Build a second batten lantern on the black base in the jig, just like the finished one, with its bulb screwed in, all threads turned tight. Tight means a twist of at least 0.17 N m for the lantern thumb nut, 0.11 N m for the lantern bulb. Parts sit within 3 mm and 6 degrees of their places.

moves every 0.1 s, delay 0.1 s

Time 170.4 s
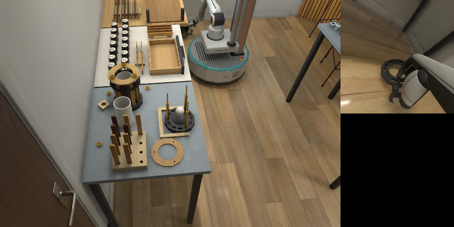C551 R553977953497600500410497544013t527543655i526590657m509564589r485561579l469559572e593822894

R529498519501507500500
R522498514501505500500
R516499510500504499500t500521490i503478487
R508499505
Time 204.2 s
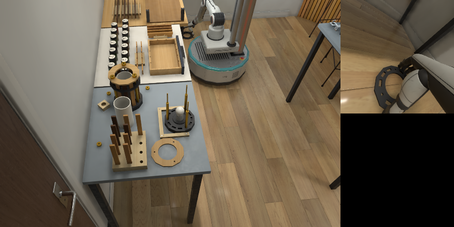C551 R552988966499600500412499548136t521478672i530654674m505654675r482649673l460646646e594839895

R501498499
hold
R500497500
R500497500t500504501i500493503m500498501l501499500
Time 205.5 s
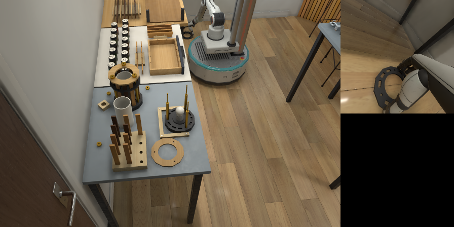C551 R552986966500600500412500547136t521486674i530646678m505650676r482647673l460645647e594837895

Rt500508502i500494502m500498501r500499500
Rt500508502m500498501
Rt500510503i500492502m500496502r500498500
R500501500t500510503
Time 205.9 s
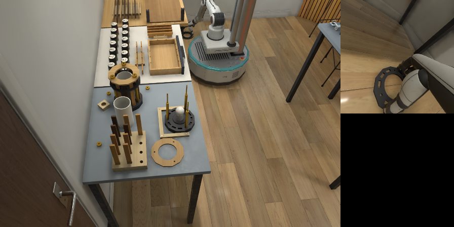C551 R552986966500600500412500548134t521490675i530643679m505647677r483646673l460644648e594837895

R500497500t500516504i500492502m500492501r500498500
R500493500t500517504i500494501r500498500
R500489500t500515503i500494501m500492500l500496502
R500488500t500485497i500509497m500504499r500501500l500501500
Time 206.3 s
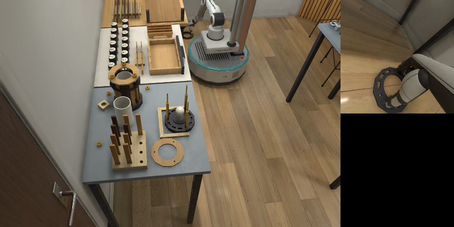C551 R552984966500600500412500547110t521506680i530634681m505640679r483644673l460644648e594835895

hold
R500497500i500510498l500502499
hold
hold
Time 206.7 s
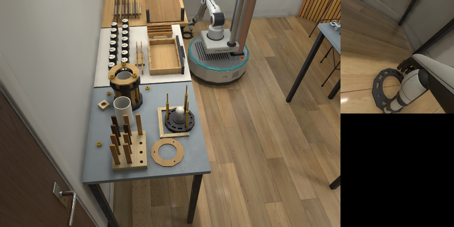C551 R552981966500600500412500547133t521490677i530644678m505644678r483645673l461643648e594832895

hold
Rt500499500i498501500m500486500r500496500
Rt500498500i496502499m500453488r499468497l501483506
Rt500497499i493503498m502426456r501422468l506440502
Rt500497499i494504498m503436436r503419433l510414469
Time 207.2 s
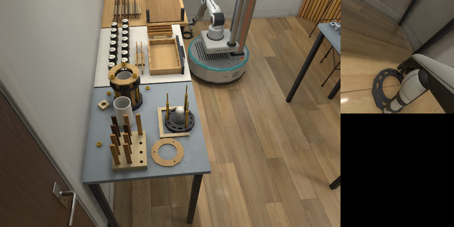C551 R552981966500600500412500547126t521488676i528644678m505626676r482636673l461640649e594832895

Rt500497499m503466448r505450427l509433436
Rl504473441
Rm501497490l501499469
Rm500500493r500501496l500503491
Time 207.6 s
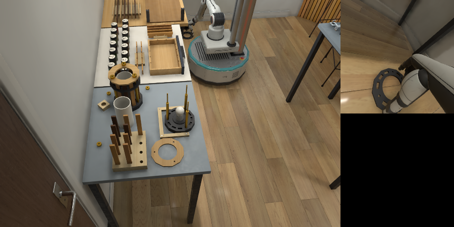C551 R552981966500600500412500548098t521485675i522646677m508562612r486556598l470553596e594832895

Rl501500494
Rl501500497
Rl501500498
Rt500508502i499497501
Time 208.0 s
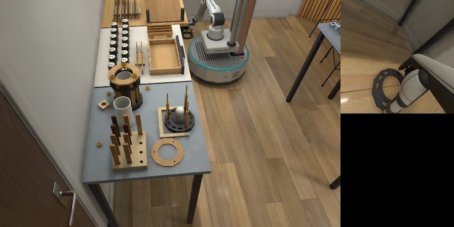C551 R552981966500600500412500547098t521484675i522646677m509562606r486557594l470555586e594832895

R505500498500501500500t500513502i499491501l500500499
R510501496t500516501i499488500
R512501495501502500500t500512500i500491500
R511501495501502501500t500510499i500495498
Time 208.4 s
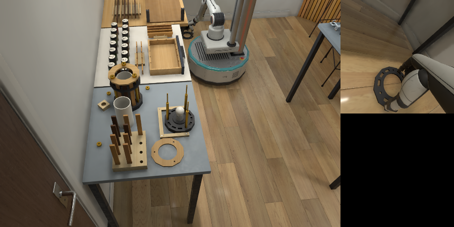C551 R555982965500600500413500549077t521499677i521633680m508562606r486557594l469555585e595832895

R511501494t500511500i500494499
R512501494500502500500t500513500i500490500
R511502495500502500500t500513500i500488500
R510503495t500510498i500488500
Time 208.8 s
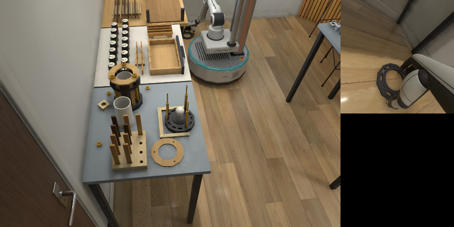C551 R560982962499600501414498551059t521513677i521624678m508562606r486557594l469555585e598830895

R508505495500501500500t500509494i500489496
R507506496t500509487i500488488
R508507497500501500500t501508484i502488480
R508506497t500503491i502491483
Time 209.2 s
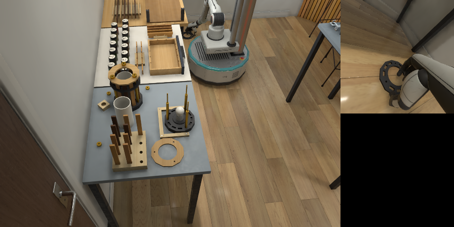C551 R563985961499600501415498552037t521527667i521607670m508562606r486557594l469555585e600831896

R507506496500501500500t502505490i502497491
R506506496501501500500i501498497
R505504497501501500500i500499499
Rt501501499
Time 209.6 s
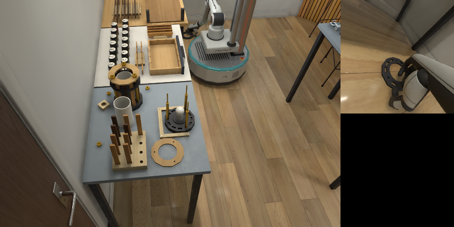C551 R566988959498600502416498554027t524533655i524601656m508562606r486557594l469555585e602832896

R500501500
R500502500t499500500
R500502500t499500500
R500501501
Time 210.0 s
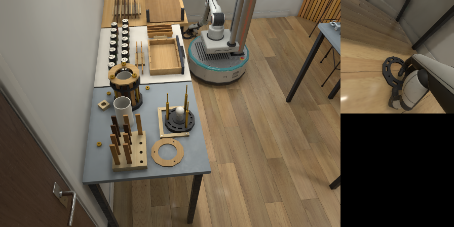C551 R566989959498600502416498554027t524533655i523600656m509562606r486557594l469555585e602833896

hold
R500500500
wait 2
R500503499
R500507499
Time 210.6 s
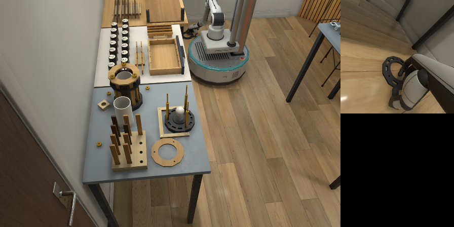C551 R566989959498600502416498554027t523533655i523600656m509562606r486557594l469555585e602834896

R500507499
R500504500
R500503501
R500503500
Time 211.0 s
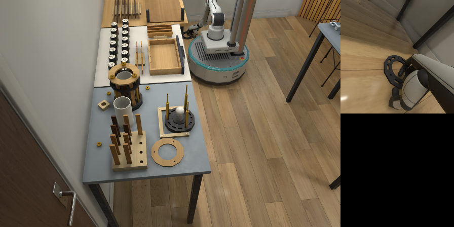C551 R566992959498600502416498554027t523533655i523600656m509562606r486557594l469555585e602837896

hold
hold
Rt501506500i501495500
hold
hold
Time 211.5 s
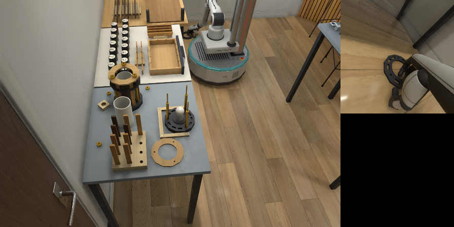C551 R567992959499600502416498554025t524534654i524598656m509562606r486557594l469555585e602837896

Rt500504500i500496500
Ri500496501
Ri500496501
Rt500503500i500495500
Rt500503500i500495500
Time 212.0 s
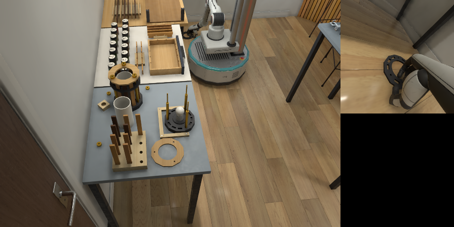C551 R566992959498600502416497554018t524539654i524594656m509562605r486557594l469555585e602837896

hold
Rt500498500i501495500
Rt500503499i501496498m500500499r500500499l501500499
Rt501512496i502488495m500500496r500501496l501501497
Rt502521492i503481490m500500495r500500496l501501496
Rt503522491i504480490m500500495r500500496l501501496
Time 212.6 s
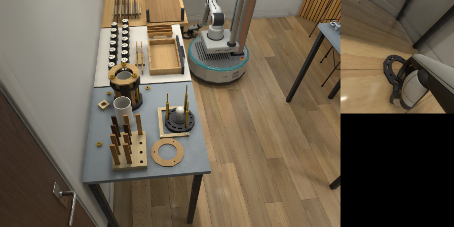C551 R566993959498600502416497554014t524541654i525590656m509562604r486557592l470556584e602837896

Rt503523491i504479490m500500495r500500496l501501496
Rm500500496r500501496
Rm500500496r500501496l501501497
Rm500500496r500501496l500501497
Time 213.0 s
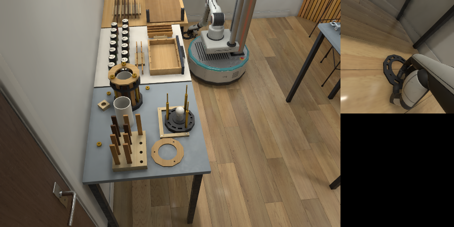C551 R566992959498600502416498554013t524541654i525589656m509562597r486558587l470557578e602837896

Rm500500496r500501496l500501497
R500500500499500500500m501500496r500501496l500501497
R500497501499500499500m501501496r500501497l500501497
R500495501499500497500
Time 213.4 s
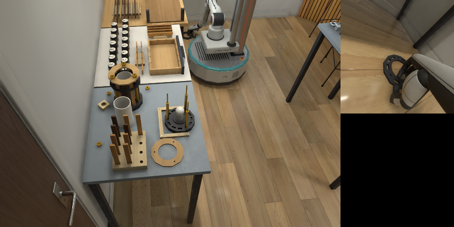C551 R566992959499600501416498554013t524541654i525589656m509562592r486559582l469559574e602837896

R500493501499500497500m500502498r499502498l500501498
R499492501498500497500
R498492500497500496500
R498492500497500495500
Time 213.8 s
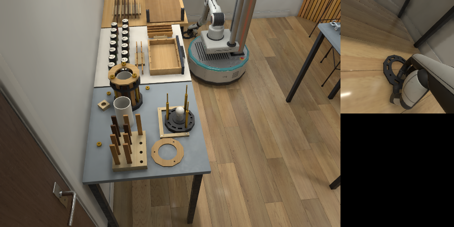C551 R567990959503600498416504554014t524542655i525589657m510564589r486560580l469560572e601834896

R499492501497500495500
R498491502497500495500
R497491501497500495500
R497491501497500494500
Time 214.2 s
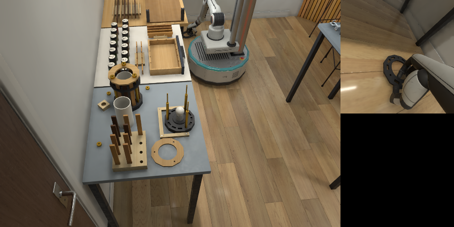C551 R566987960511599494416513553014t524542655i525589657m509564589r485560580l469560572e598831895

R498490502496500494500
R497489502496500494500
R496490502496500493500
R496490502496499493500
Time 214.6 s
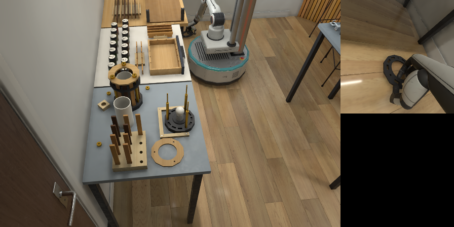C551 R566983960520597488418523552014t524542655i525589657m509564589r485560580l469560572e594828895

R496489503495500493500
R496489502495500493500
R497488501496500493500
R499487500496500492500
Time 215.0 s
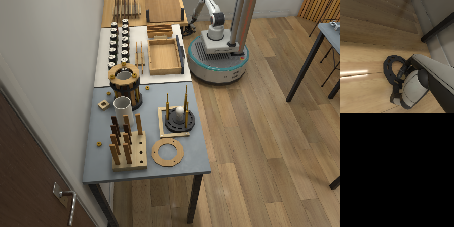C551 R564979961530594482421535550014t524542655i525590657m509564589r485560580l469560572e590828894

R502486500495500492500
R503485498495500492500
R504485497495500492500
R505484495495499491500
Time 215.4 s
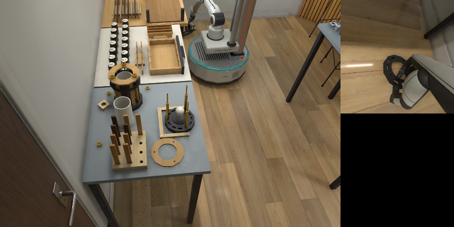C551 R566973960540588476426547548014t524542655i525590657m509564589r485560580l469560572e587827893

R507485495495500491500
R507485494495500492500
R508486493494500492500
R509486493494499492500
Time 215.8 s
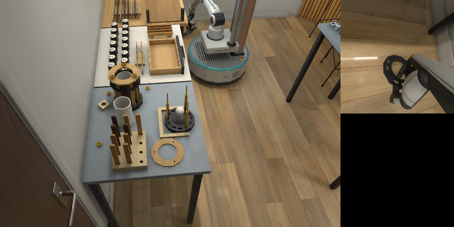C551 R570966958551581470432559544014t524542655i525590657m509564589r485560580l469560572e584826892

R509487492494499492500
R510488492495500492500
R510489492495500492500
R511489491494500492500
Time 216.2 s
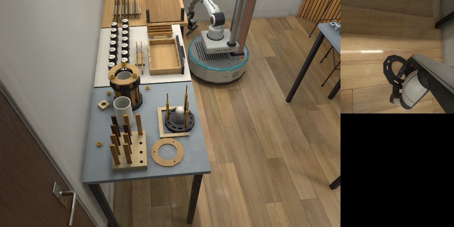C551 R575961954560572464440570539014t524542655i525590657m509564589r485560580l469560572e583826892

R511490490494500492500
R511491490495499492500
R512492490495499493500
R512493491495500493500
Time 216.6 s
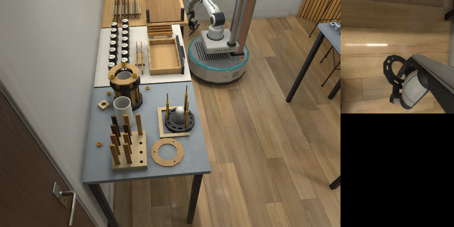C551 R580956951568562460448579534014t524542655i525590657m509564589r485560580l469560572e582826891

R512494490495500493500
R511495490495500493500
R512495491495500493500
R512496491495500494500
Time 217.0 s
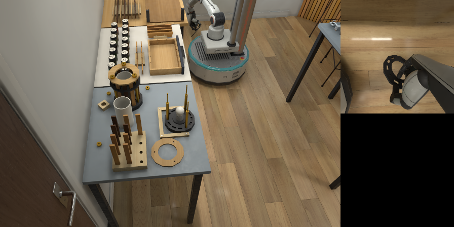C551 R586953947573551456457586528014t524542655i525590657m509564589r485560580l469560572e582828891

R511496491496500494500
R511497491496500494500
R511497491496499494500
R510497492497499495500
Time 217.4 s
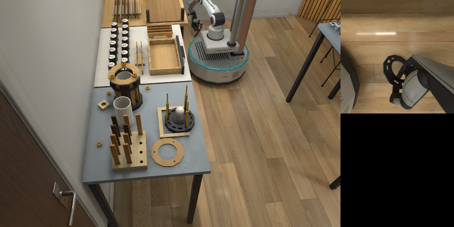C551 R592951943578542453465591523014t524542655i525590657m509564589r485560580l469560572e582830892

R509497493497500496500
R509498494497500496500
R509499494497500496500
R507498494498500496500
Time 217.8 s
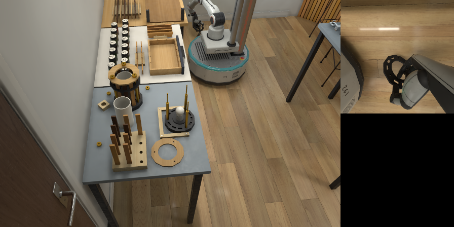C551 R596950940580535452471594519014t524542655i525590657m509564589r485560580l469560572e582831892

R506498495498500497500t504523489r500501499
R504499496498500498500
hold
hold
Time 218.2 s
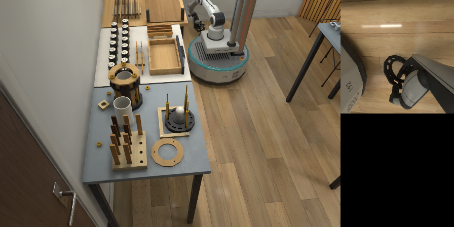C551 R599950938581531451474595517014t525542655i525590657m509564589r486561579l469560572e582832892

hold
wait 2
B500502500
B500505500
B501509500
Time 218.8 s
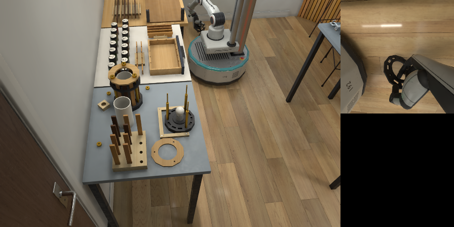C551 R599950938582530451475595516014t525542655i525590657m509564589r486561579l469560572e582833892

B502512500
B502516500
B502520500
B502523500
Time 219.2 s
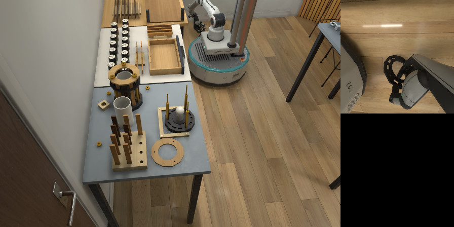C551 R599950933582530451475595516014t525542655i525590657m509564589r486561579l469560572e582833887

B502526500
B503530500
B503533500
B504536500
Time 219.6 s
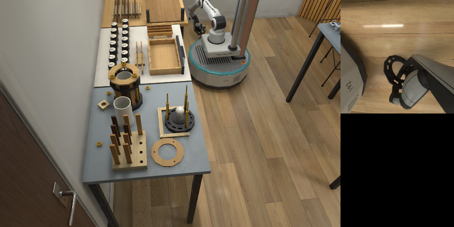C551 R599950921582530451475595516014t525542655i525590657m509564589r486561579l469560572e582833875

B504540500
B504543500
B504546499
B505548499
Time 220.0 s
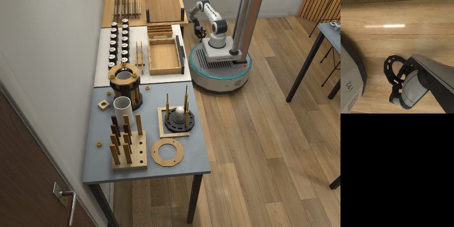C551 R600950904582530451475595516014t525542655i525590657m509564589r486561579l469560572e583833858

B505551500
B505553500
B506556500
B506559500
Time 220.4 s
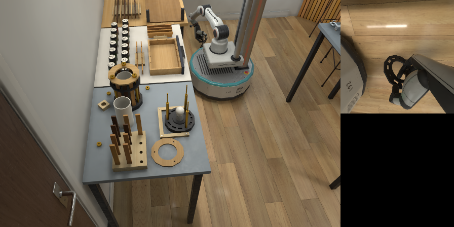C551 R601950882582530451475595516014t525542655i525590657m509564589r486561579l469560572e584833836

B506561500
B506563500
B507566500
Rt501523489i504479490 B507566500
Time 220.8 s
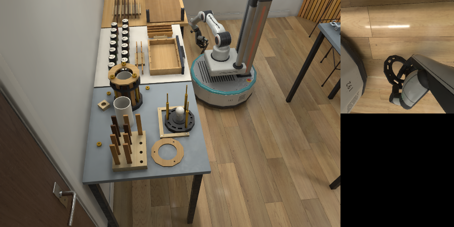C551 R601950855581530450475595516014t525542655i525590657m509564589r486561579l469560572e585833809

R500499500 B507569500
B507570499
B507572499
B507573500
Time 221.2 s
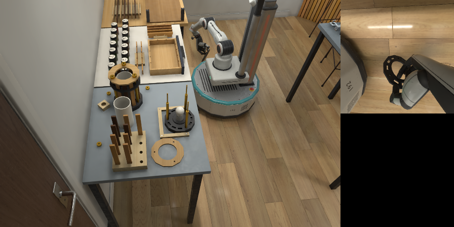C551 R602950829581530451475595516014t524542655i525590657m509564589r486561579l469560572e585833780

B507574500
B507573500
B507574500
B507576500
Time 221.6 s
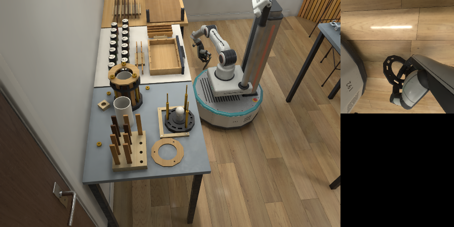C551 R603950793581530451475595516014t524542655i525590657m509564589r486561579l469560572e586833748

B508577499
B508577499
B508575500
B507577500
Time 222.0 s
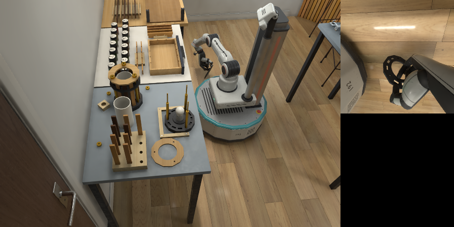C551 R605950760581530450475595517014t524542655i525590657m509564589r486561579l469560572e588833714

B507575500
B507574500
B508574500
B507573500
